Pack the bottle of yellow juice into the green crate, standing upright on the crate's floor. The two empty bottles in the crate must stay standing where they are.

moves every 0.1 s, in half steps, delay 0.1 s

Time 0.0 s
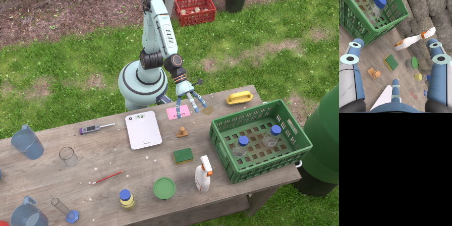C557 R524804453538553424426469441142t500418647i571541647m429541647e475738577

hold
R500496500
R500488500e497488500
R500474500e496472499
R500462500e496460499
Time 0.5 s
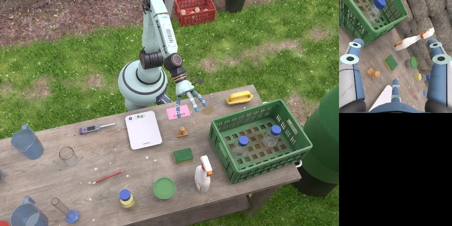C557 R524801453538553424426469441142t500418647i571541647m429541647e475736577

R500454500e494458501
R500444500e495460504
R500450500e496462502
R501456498e497460500
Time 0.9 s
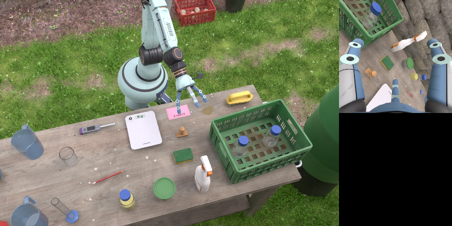C557 R524790453538553424426468441142t500418647i571541647m429541647e474727578

R501460498e498460499
R501458498e497460500
R502460501e498460499
R502460501e498458499
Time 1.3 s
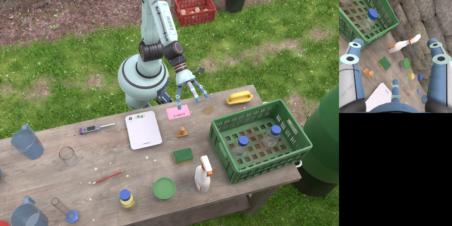C557 R524781453538553424426469441142t500418647i571541647m429541647e473718578

R500456500e498458499
R501456498498500499500e498456499
R501458498e500456497
R500458500e498454499
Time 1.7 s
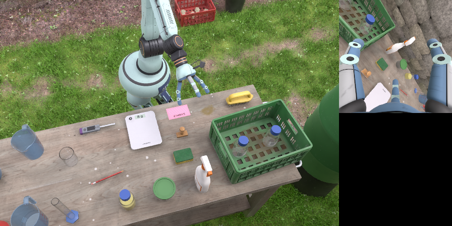C557 R524772452539552424426469441142t500418647i571541647m429541647e473709577

R500458500e498454499
R500466500e498456496
R500476500502500501500e500458493
R499486502e500466493
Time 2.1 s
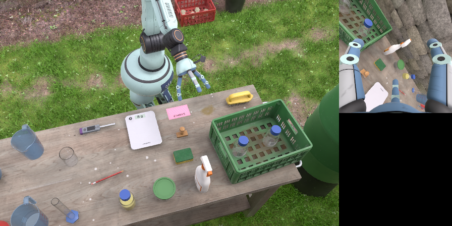C557 R524764453539552424426469441142t500418647i571541647m429541647e473699577

R499498502
hold
hold
hold
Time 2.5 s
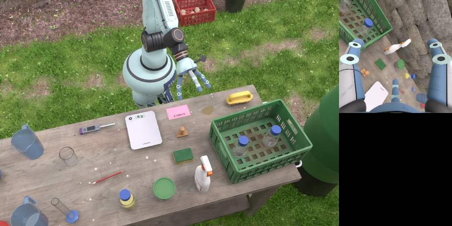C557 R524764453538553424426468441142t500418647i571541647m429541647e473697576

hold
R498502489503502500500t500508500i493496500m507496500
R486506482504506498500t500512500i490494500m510494500
R470512467507510498500t500511500i490494500m510494500
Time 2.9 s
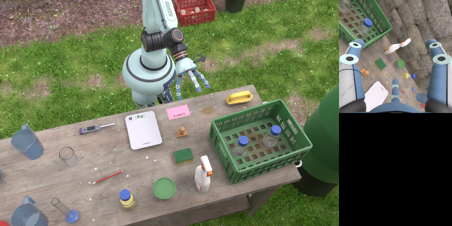C557 R523765451537554424425470442133t500425647i565537647m435537647e474697575

R459518451510514497500t500509499i491495499m509495499
R448526436514520495500t500506500i491495500m509495500
R440530430516524492500t500505500i490495500m509495500
R434532425517524490500t500505500i490494500m510494500
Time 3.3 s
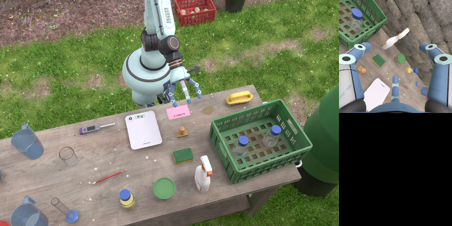C557 R512770438529560426416479450110t500435647i553531647m446531647e479696563

R433530427517524490500t500507500i492495500m508495500
R433530427516524489500t500508500i496498500m504498500
R433532427516524489500t500508500i498499500m503499500
R431532428516524489500t500500501i495497500m505497500
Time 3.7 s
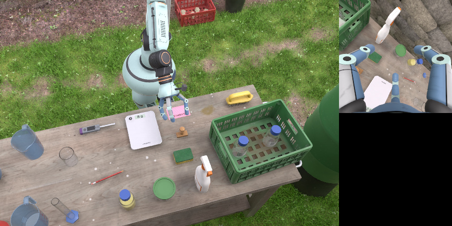C557 R497777422522568430407492463093t500444647i546527647m453527647e481697545

R431532428516524489500t500511500i479488497m521488497
R431532428516524489500t500503500i500500499m500500499
R431532428514522488500t500505499i498499500m502499500
R430532430514522488500t500498499i511506501m489506501
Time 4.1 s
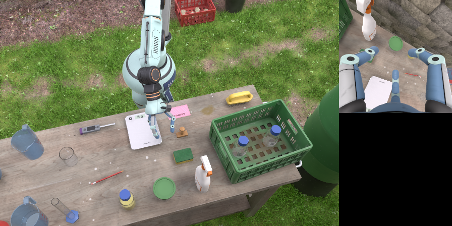C557 R482784407517574435402504479078t500449647i539523646m461523646e478702527

R429532431516522489500
R429532431516520489500i505503500m495503500
R429534431514522488500t500499500
R429536431511524488500
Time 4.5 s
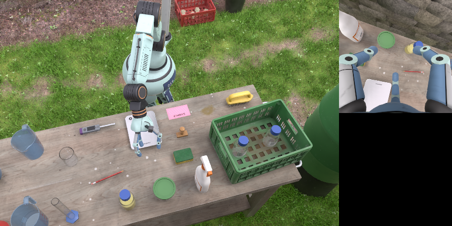C557 R466792392514580442401514496088t500448646i545526647m455526647e472711509

R433536432510524490500
R433538432508526489500
R437542435508526489500
R446546442507522490500
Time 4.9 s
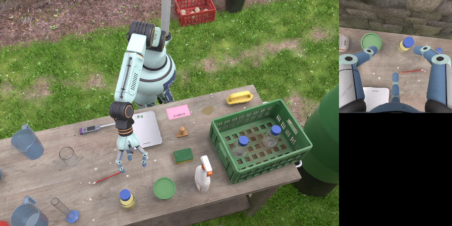C557 R452801377510584447404522516089t500448646i545526647m455526647e464725493

R456546449504518491500
R471542458502514494500
R486538469500510497500
R494526481
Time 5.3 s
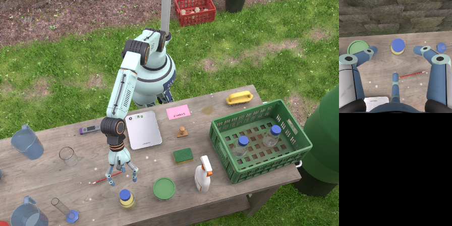C557 R445810368509585448407526527089t500448646i545526647m455526647e460738483

R498516489
R501506496500500500500
R501502498
hold
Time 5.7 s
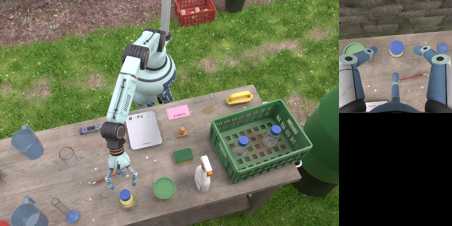C557 R445812367509585448408526528089t500448646i545526647m455526647e460740482

hold
R501520488t500505500i496497500m504497500
R501542476
R503558467t500505500i496497500m504497500
R504558465t500505500i496498500m504498500
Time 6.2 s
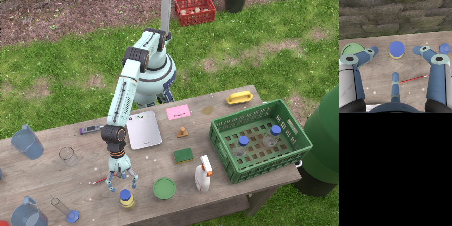C557 R445818363509585448408526528081t500452646i542524647m458524647e459748477

R503546472t500505500i495498500m505498500
R503528482t500505500
R500512493t500505500i496498500m504498500
Rt500505500i496497500m504497500
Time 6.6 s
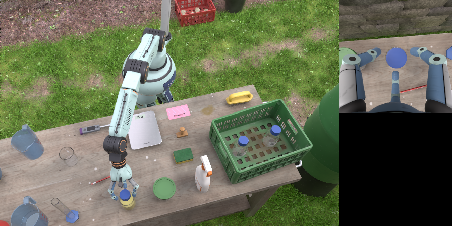C557 R446827358509585449408526528071t500457646i538522647m462522647e459756474

Rt500505500i496497500m504497500
Rt500505500i496497500m504497500
Rt500505500i496498500m504498500
Rt500505500i495498500m505498500
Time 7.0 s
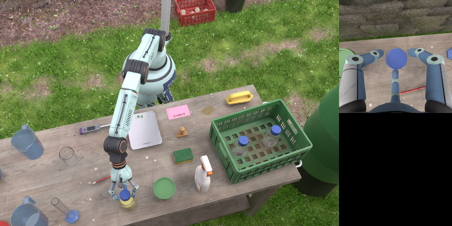C557 R445827358509585448408526527060t500463646i534519647m466519647e459756474

Rt500505500i495498500m505498500
Rt500504500i496498500m504498500
Rt500504500i496497500m504497500
Rt500505500i500499500m504497500
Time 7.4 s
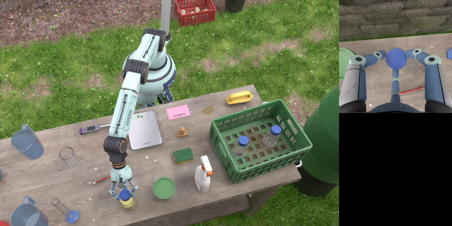C557 R445827358509585448408526527050t500469646i530517647m472517647e459756474

Rt500499500i501500500m504497500
Rt500501500i498499500m501500500
Rt500507498i489493497m508495497
Rt500515495i481489493m516490493
Rt500519493i476486489m522487489
hold
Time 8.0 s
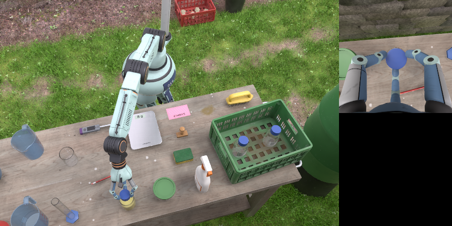C557 R445827358509585448407526528044t500471646i528517647m475514646e459756474

hold
Rm520489491
R500492500t500517493i478485490
R500482500
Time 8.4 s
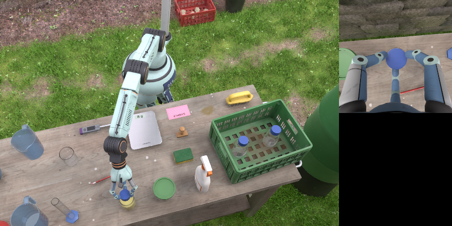C557 R445827358509585448407526528043t500471646i527517647m476514646e459756474

R503462502
R508442513
R517428528500498500500
R529422545
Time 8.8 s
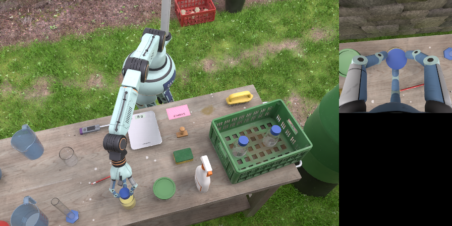C557 R447819360509585448407526527043t500472646i527518647m476514646e460748477

R543428560500496500500
R554436568502494501500
R560442570502494501500i479484490
R563450570503494500500
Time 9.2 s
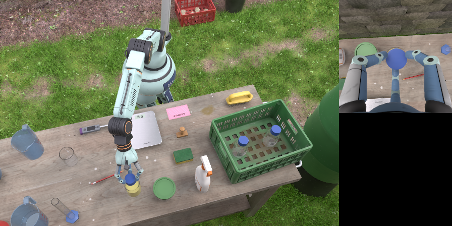C557 R456804373510585449406526524043t500472646i527518647m476514646e467728490

R567454571503494500500
R573456570503494500500
R577458568503494500500
R579462565503494500500i480483489
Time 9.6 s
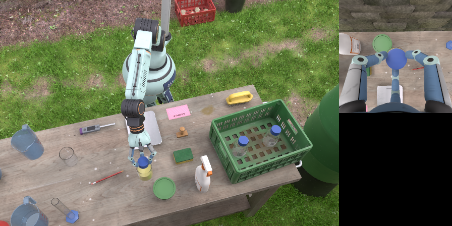C557 R471794388512586450406525521043t500472646i527517647m476514646e474715504

R581464561502494501500
R584466558500494500500
R585468554501494498500
R589468552503494500500
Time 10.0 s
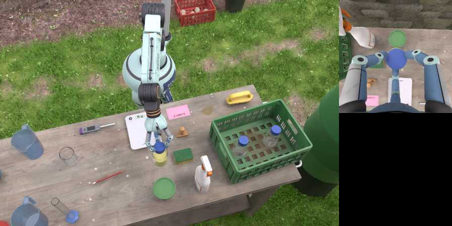C557 R489787401514586450405525517043t500472646i527517646m476514646e481707517

R589470548503494500500
R593472546501494498500
R594472538500494500500
R598472536500492500500
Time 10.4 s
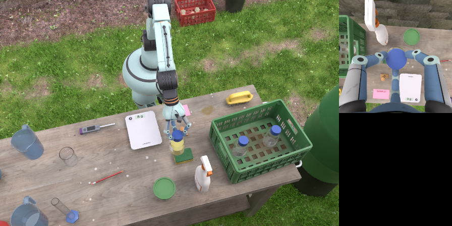C557 R509781411516586452404525513043t500472646i528517646m476514646e486704525

R599476532501494498500
R601476526501494498500
R602478522500494500500
R604480518500494500500
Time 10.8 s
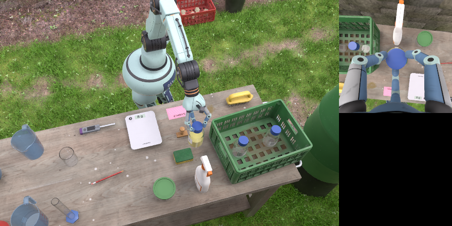C557 R531776418518587453403524509043t500472646i528517646m476514646e492704527

R605482514501494498500
R603484510501494498500
R604488506500494500500
R604490501498494499500
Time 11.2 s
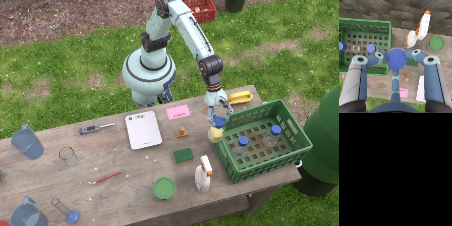C557 R554773420519587455403524505043t500471646i528517646m476514646e500707523

R607494498500494497500
R605498497500494497500
R598504494498494499500
R589510492
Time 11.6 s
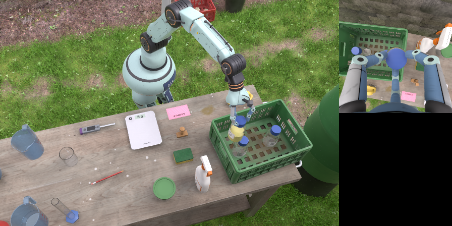C557 R577773420522587455403524501043t500471646i528517646m476514646e512716516

R573512493500496500500i480483490m520490491
R558512493
R539510495500496497500
R527508498
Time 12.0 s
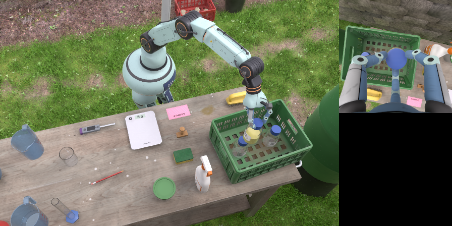C557 R591775418522587456403524499043t500471646i528517646m476514646e519724511

R516502499
hold
R500498500
hold
